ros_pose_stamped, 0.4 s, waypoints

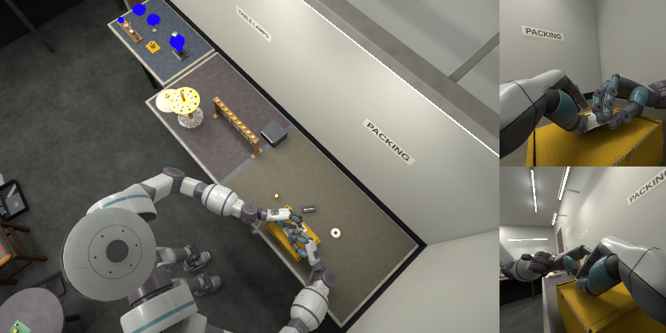R 598 -144 116, -38 84 -39, 51 54 67, 0, tips 22 46 153, 30 61 154, 6 64 154. L 649 -103 114, 47 -61 -64, -79 4 -62, 14, tips 18 -42 153, 30 -76 155, 6 -77 154. Base. Camera 342 -249 1711, 15 32 -94, 88 -47 -2
right_pose: {position: {x: 0.5978, y: -0.1435, z: 0.1158}, orientation: {x: -0.137, y: -0.823, z: -0.458, w: 0.307}}
right_gripper: {position: 0.0000}
right_thumb: {thumb_x: 0.0223, thumb_y: 0.0457, thumb_z: 0.1526}
right_index: {index_x: 0.0298, index_y: 0.0615, index_z: 0.1542}
right_middle: {middle_x: 0.0063, middle_y: 0.0643, middle_z: 0.1544}
left_pose: {position: {x: 0.6487, y: -0.1026, z: 0.1136}, orientation: {x: -0.546, y: 0.723, z: -0.425, w: 0.002}}
left_gripper: {position: 0.0136}
left_thumb: {thumb_x: 0.0175, thumb_y: -0.0424, thumb_z: 0.1528}
left_index: {index_x: 0.0297, index_y: -0.0761, index_z: 0.1545}
left_middle: {middle_x: 0.0060, middle_y: -0.0766, middle_z: 0.1544}
base: {forward: 0.0000, left: 0.0000, turn_left: 0.000}

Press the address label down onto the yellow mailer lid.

right_pose: {position: {x: 0.5983, y: -0.1434, z: 0.1160}, orientation: {x: -0.137, y: -0.822, z: -0.459, w: 0.307}}
right_thumb: {thumb_x: 0.0233, thumb_y: 0.0541, thumb_z: 0.1502}
right_index: {index_x: 0.0294, index_y: 0.0558, index_z: 0.1520}
right_middle: {middle_x: 0.0057, middle_y: 0.0629, middle_z: 0.1530}
left_pose: {position: {x: 0.6475, y: -0.1029, z: 0.1086}, orientation: {x: -0.544, y: 0.725, z: -0.421, w: -0.004}}
left_gripper: {position: 0.0325}
left_thumb: {thumb_x: 0.0192, thumb_y: -0.0232, thumb_z: 0.1548}
left_index: {index_x: 0.0297, index_y: -0.0766, index_z: 0.1549}
left_middle: {middle_x: 0.0060, middle_y: -0.0763, middle_z: 0.1546}
base: {forward: -0.0009, left: -0.0002, turn_left: 0.000}
